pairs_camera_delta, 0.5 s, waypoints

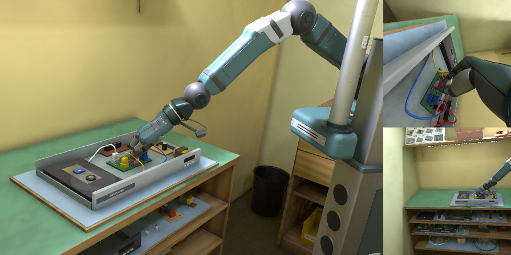R -156 75 1051, -53 65 55, -62 15 -77, 3, tips 13 34 124, 16 59 126, 7 45 63. Base. Camera 490, 10 -94 -33

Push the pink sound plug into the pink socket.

position x=-2 y=+5 z=+3 rotation rx=-4.1 ry=+3.6 rz=-0.3 grip=-3 thumb thumb_x=+3 thumb_y=+16 thumb_z=-5 index index_x=+3 index_y=-16 index_z=-6 middle middle_x=+0 middle_y=+0 middle_z=+0 | base forward=+0 left=+0 turn_left=+0.0
